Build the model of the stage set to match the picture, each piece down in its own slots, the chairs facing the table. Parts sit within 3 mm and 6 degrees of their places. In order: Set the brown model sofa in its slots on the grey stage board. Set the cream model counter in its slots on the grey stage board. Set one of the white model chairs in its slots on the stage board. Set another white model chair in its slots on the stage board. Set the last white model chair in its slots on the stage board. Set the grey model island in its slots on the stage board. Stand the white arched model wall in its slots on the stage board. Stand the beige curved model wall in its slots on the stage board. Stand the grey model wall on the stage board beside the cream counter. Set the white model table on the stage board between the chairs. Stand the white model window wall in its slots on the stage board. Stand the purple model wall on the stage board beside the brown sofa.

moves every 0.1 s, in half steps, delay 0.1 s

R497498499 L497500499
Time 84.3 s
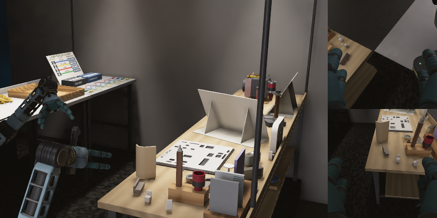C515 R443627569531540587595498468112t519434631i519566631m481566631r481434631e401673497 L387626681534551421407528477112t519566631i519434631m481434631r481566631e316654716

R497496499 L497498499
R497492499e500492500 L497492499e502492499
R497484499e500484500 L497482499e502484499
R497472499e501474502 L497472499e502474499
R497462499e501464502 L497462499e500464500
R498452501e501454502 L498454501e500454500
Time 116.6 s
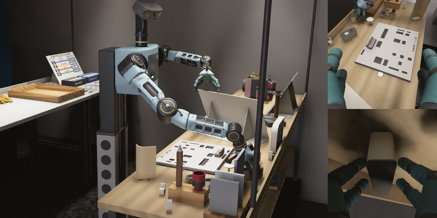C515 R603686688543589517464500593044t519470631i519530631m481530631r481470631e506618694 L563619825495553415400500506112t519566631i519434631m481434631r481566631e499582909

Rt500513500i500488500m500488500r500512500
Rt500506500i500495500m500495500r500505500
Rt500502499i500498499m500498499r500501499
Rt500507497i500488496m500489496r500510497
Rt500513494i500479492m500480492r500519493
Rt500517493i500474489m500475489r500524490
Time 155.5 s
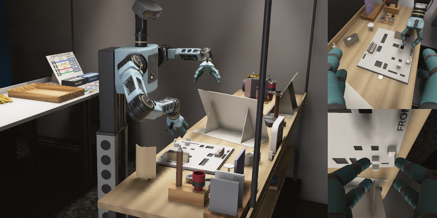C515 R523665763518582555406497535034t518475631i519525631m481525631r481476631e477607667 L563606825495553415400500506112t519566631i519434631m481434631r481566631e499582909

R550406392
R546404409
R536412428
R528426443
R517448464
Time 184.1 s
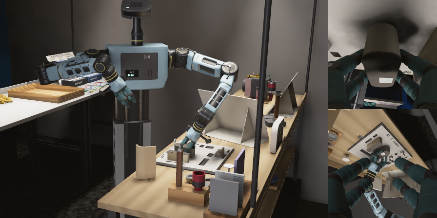C515 R462614715549583526454499589034t518475631i519525631m481525631r481475631e367586730 L531682749460587528460510409034t518524630i519475630m481475631r481525630e587590787

L497500499
L496500497
L497502499
L498502501496500502500
L500504504493500504500
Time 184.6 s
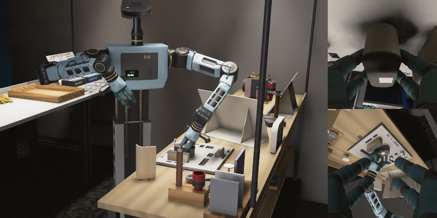C515 R462614715549583526454499589034t518475631i519525631m481525631r481475631e367586730 L530683749462588527460510409034t518524630i519475630m481475631r481525630e587590786

L501506506489500504500
L502508508487500505500
L502512508489500504500
L501510506
hold
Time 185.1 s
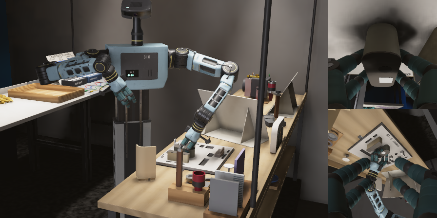C515 R462614715549583526454499589034t518475631i519525631m481525631r481475631e367586730 L531684750459589521460503408034t518524630i519475630m481475631r481525630e588590789

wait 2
Lt500490497i500518494m500518494r500483494
L499498503t500497500i500506499m500506499r500494499
Lt500501500i500499500m500499500r500501500
Lt500503500i500497500m500497500r500503500
L498498501t500505500i500495500m500495500r500505500
L500494500t500508500i500492500m500493500r500508500
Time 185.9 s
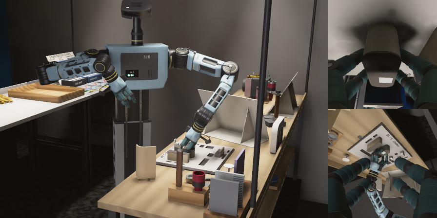C515 R462614715549583526454499589034t518475631i519525631m481525631r481475631e367586730 L531684750459589520460502408038t518527630i519473631m481473631r481527631e588590790

L504480498i500494500
L510462497
L521440497497506499500i500499500
L536424499495514498500
L560412506489528497500
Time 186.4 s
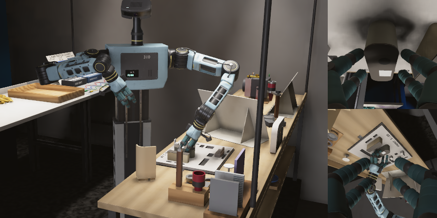C515 R462614715549583526454499589034t518475631i519525631m481525631r481475631e367586730 L532680749459589520460502408052t518534630i519466631m481466631r481534631e589588792

L587408516486538496500
L612412525484546495500
L627420535485548494500
L636430540484550493500
L640440544486552492500
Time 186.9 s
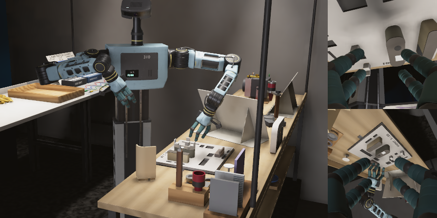C515 R462614715549583526454499589034t518475631i519525631m481525631r481475631e367586730 L548664752466592520440495420052t518534630i519466631m481466631r481534631e593581806

L644446546487552493500
L648452549489554492500
L649456551489554492500
L649460551491554491500
L648462553492554493500
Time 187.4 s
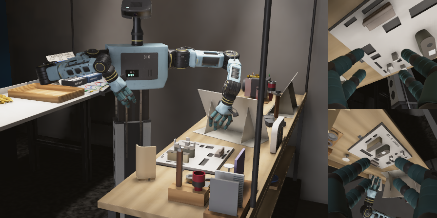C515 R462614715549583526454499589034t518475631i519525631m481525631r481475631e367586730 L576653760477595520417491445052t518534630i519466631m481466631r481534631e593578822

L649466555493554492500e490500540
L649468555493554492500e492502532
L650472557495554491500e492504523
L650474557498554492500e496502514
L652478556498554492500e497500504
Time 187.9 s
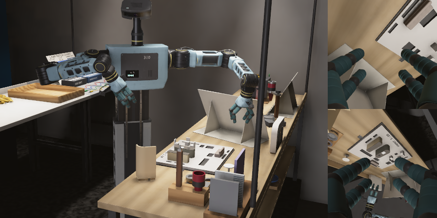C515 R462614715549583526454499589034t518475631i519525631m481525631r481475631e367586730 L604647769488597521403492477052t518534630i519466631m481466631r481534631e591578830

L650482557500554491500e500500496
L650486557500554491500e501498493
L649490560500554491500e505500484
L645496560502552492500
L633502555502548492500
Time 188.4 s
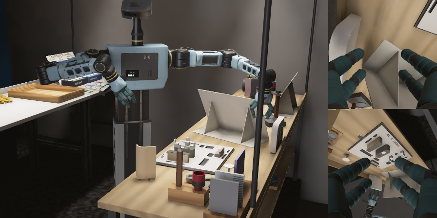C515 R463614715549583526454500589034t518475631i519525631m481525631r481475631e367586730 L633644780499598521401496512052t518534630i519466631m481466631r481534631e591578830

L616510550504544491500
L591518541502536492500
L567524534503530494500
L540520524
hold
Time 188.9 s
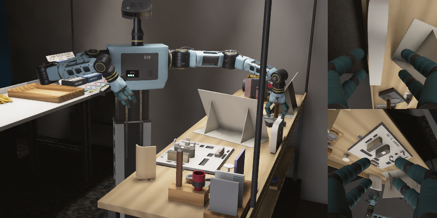C515 R463614715549583526454500589034t518475631i519525631m481525631r481475631e367586730 L655646788507597522407499538052t518534630i519466631m481466631r481534631e592578824

hold
L500500504501502497500
hold
hold
L498516505499502498500i500501500m500501500r500499500
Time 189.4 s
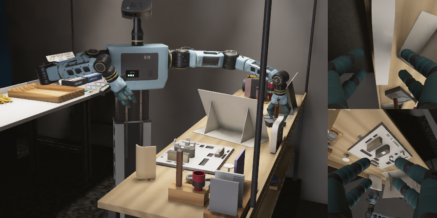C515 R463614715549583526454499589034t518475631i519525631m481525631r481475631e367586730 L658648790510597522409499542052t518534630i519466631m481466631r481534631e593578823

L500534509t500495500i500508499m500508499r500492499
L503552514499502498500t500500501i500501500m500501500r500499500
L504558516t500493500i500510499m500510499r500490499
L503552514t500500501i500498501m500498501r500502501
L502542512r500502501
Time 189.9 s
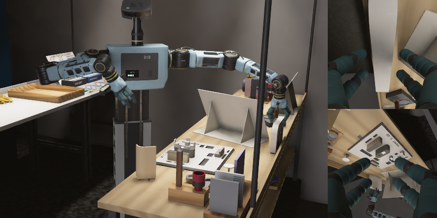C515 R463614715549583526454499589034t518475631i519525631m481525631r481475631e367586730 L658655791511597522410500543046t518532631i519470630m481470631r481530630e593579822

L500526509t500502500
hold
Lm500499500
hold
hold
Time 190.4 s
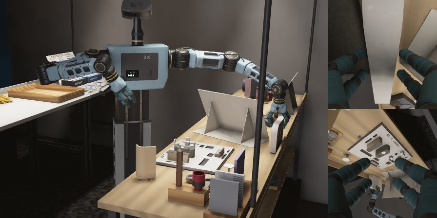C515 R463614715549583526454499589034t518475631i519525631m481525631r481475631e367586730 L659661793511597522410500543047t518532631i519468631m481468631r481532631e593580821

hold
hold
hold
L496498500
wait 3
Lt500494500i500506500m500506500r500494500
Lt500488500i500512500m500512500r500488500
Lt500488500i500512500m500512500r500488500
Lt500497500i500503499m500503499r500497499
